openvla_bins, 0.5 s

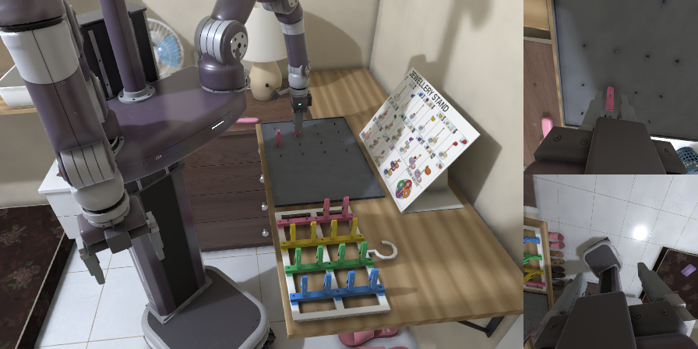R -234 155 660, 4 78 63, -88 32 -34, 94. L 134 -189 1389, 4 77 63, 6 63 -77, 30. Base. Camera 802, -3 -77 -63

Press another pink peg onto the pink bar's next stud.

128 128 128 128 128 128 255 128 128 128 130 128 128 0 128 128 128
